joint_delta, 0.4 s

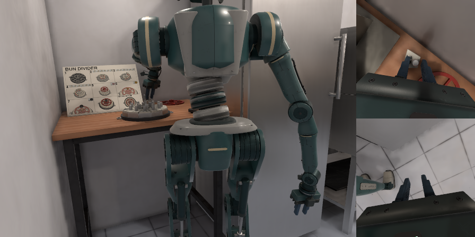R joints -8 28 -58 21 16 16 -138, 77 -428 442, 24 2 -97, 7 -100 0, 30. L joints 86 13 -114 26 -89 65 62, 700 290 929, 26 25 -93, 69 -72 0, 30. Torso joints 441. Base. Camera -885 145 1131, 97 -2 -22, -3 -100 -4

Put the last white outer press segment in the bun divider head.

R500500500499500500500500 L494494501488501497495480 B500500500
